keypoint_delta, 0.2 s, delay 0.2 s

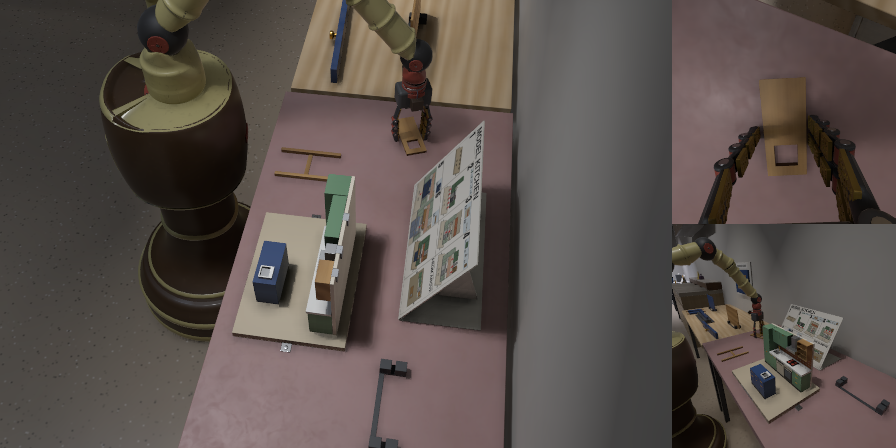R 174 1491 1465, 0 100 1, 98 0 20, 67. Base. Camera 1511, -2 79 61, 100 2 0

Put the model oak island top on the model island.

R501503501517499504482499497 B500500500
